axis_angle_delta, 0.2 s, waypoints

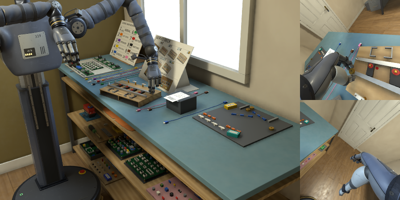R 435 73 1168, 0 0 -100, 100 0 0, 96, tips 15 -12 123, 21 106 124, 4 106 125, -13 107 122, -28 104 102. L 265 549 864, 0 0 -100, -88 47 0, 19, tips 15 -30 125, 24 -64 125, 7 -64 125, -10 -41 66, -21 -38 59. Base. Camera 1737 -335 1544, -79 47 -40, 53 85 -5

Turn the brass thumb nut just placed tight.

right position: 0.0 0.0 0.0; thumb: 0.0 0.0 0.0
left position: 0.0 0.0 0.0; rotation: -0.01 0.01 -1.00 1.0; gripper: 0.2; thumb: 0.0 -0.5 0.0; index: 0.0 0.5 0.0; middle: 0.0 0.5 0.0; little: 0.0 0.0 0.0
base: 0.0 0.0 0.0
